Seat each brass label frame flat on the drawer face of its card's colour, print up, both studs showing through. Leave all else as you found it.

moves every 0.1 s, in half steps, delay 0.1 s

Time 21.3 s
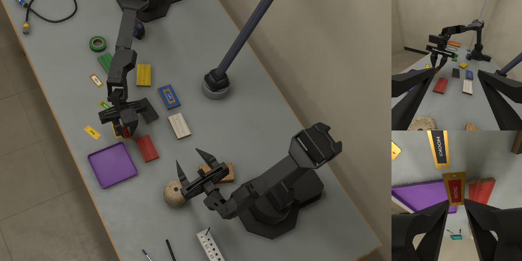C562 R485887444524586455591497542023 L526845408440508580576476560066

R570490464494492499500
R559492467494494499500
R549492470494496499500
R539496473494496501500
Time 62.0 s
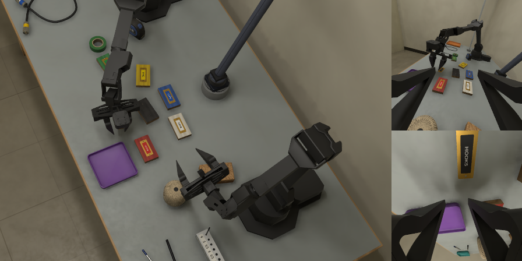C562 R475894452518592466593496536035 L526845408440508580576476560066

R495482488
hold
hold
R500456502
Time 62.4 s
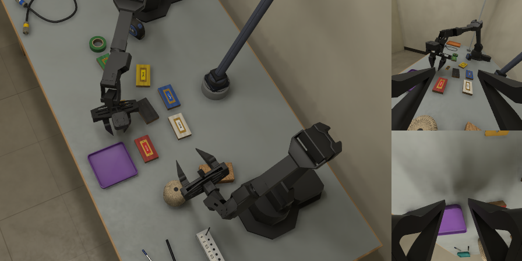C562 R475894451518592466593496536035 L526845408440508580576476560066

R505436516
R508428539494502501500
R513420553492502503500
R512434561492502503500
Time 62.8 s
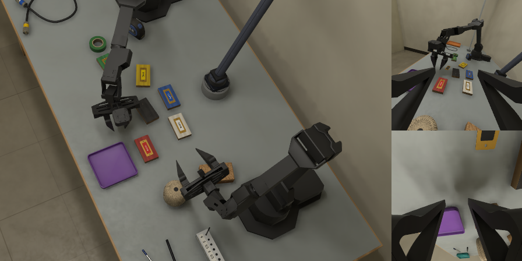C562 R475892456518593467593495536035 L526845408440508580576476560066

R514450564
R512464561494502503500
R511472555
R512480545
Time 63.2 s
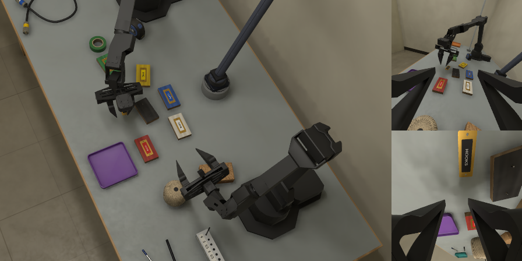C562 R477890467516593468594495534035 L526845408440508580576476560066

R509488533494502501500
R508502523496502502500
R507512513498502502500
R506504505
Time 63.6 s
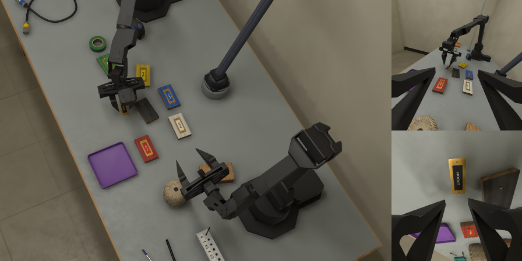C562 R478894474515594469594495533035 L526845408440508580576476560066

hold
hold
hold
R498496498
